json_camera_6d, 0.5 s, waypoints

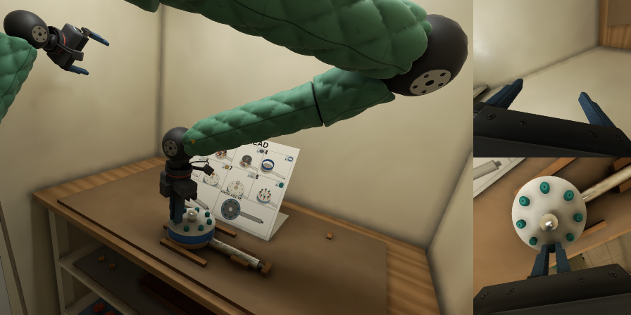R -166 163 707, -12 94 32, 69 31 -65, 14. L -462 -326 837, 25 -6 97, -67 71 22, 110. Base. Camera 486, 12 -94 -32
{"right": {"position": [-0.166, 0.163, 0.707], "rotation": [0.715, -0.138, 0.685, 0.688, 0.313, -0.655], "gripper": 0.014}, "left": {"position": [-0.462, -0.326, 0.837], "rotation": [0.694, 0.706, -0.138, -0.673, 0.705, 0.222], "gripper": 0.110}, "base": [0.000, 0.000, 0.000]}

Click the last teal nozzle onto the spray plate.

{"right": {"position": [-0.166, 0.171, 0.710], "rotation": [0.715, -0.138, 0.685, 0.688, 0.313, -0.655], "gripper": 0.000}, "left": {"position": [-0.462, -0.326, 0.837], "rotation": [0.694, 0.706, -0.139, -0.674, 0.706, 0.220], "gripper": 0.110}, "base": [0.000, 0.000, 0.000]}
